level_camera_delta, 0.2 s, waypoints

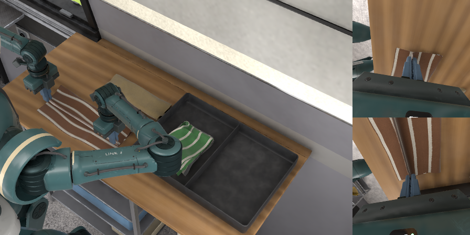R -199 1250 927, -1 100 -1, 61 1 80, 2. L -445 1250 1108, 0 100 -1, 60 1 80, 2. Base. Camera 1290, 0 78 63, 100 0 0

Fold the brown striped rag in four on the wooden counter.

R493510490498500501498 L493511490498500502498 B500500500
